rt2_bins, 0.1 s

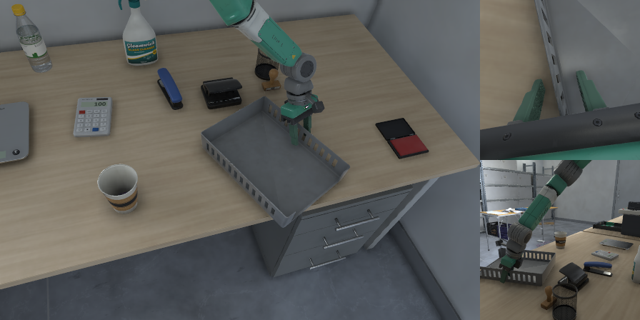R 405 307 28, 36 11 -93, 41 -91 5, 46. Camera 1006 -157 849, -55 25 -80, 30 95 9

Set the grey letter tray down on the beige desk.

0 127 128 130 128 128 128 147
